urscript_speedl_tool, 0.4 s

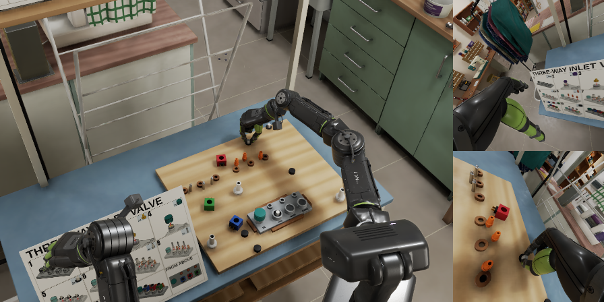R 121 1249 1224, -4 100 1, -98 -4 18, 0, tips 15 35 125, 16 57 126, 6 44 68, -10 41 59, -21 40 54. L -259 916 521, 0 100 0, 91 0 -42, 96, tips 15 12 123, 21 -106 124, 4 -106 125, -13 -107 122, -28 -104 102. Base. Camera 1287, 3 73 68, 100 -3 0

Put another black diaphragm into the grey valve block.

speedl(in_tool([0.011, -0.003, -0.076, 0.00, 0.00, -0.02]), a=5) # right
rq_move(255) # right
set_thumb([0.000, 0.000, 0.000]) # right
set_index([0.000, 0.000, 0.000]) # right
set_middle([0.000, 0.003, -0.005]) # right
set_ring([0.000, 0.000, 0.000]) # right
set_little([-0.001, 0.003, -0.002]) # right
speedl(in_tool([0.000, 0.000, 0.000, 0.00, 0.00, 0.00]), a=5) # left
rq_move(0) # left
set_thumb([0.000, 0.000, 0.000]) # left
set_index([0.000, 0.000, 0.000]) # left
set_middle([0.000, 0.000, 0.000]) # left
set_ring([0.000, 0.000, 0.000]) # left
set_little([0.000, 0.000, 0.000]) # left
set_base([0.000, 0.000, 0.000])
